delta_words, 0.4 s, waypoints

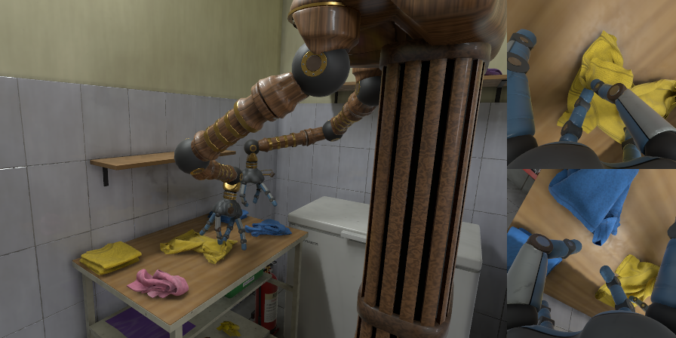R -2 434 1480, 0 100 0, -59 0 -81, 52, tips 0 -36 179, 146 0 158, 0 36 179, -146 0 158. L -121 529 1216, -14 97 -20, -56 -25 -79, 0, tips 0 11 183, 116 0 177, 0 -8 183, -122 0 175. Base. Camera 592, 0 17 98, 100 -3 0

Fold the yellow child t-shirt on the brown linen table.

R up 1 away 1 close 1t500500500i500500500m500500500r500500500 L right 3 down 5 away 4 tipaway 0 open 1t500485492i500500500m500516491r494500496 B500500500
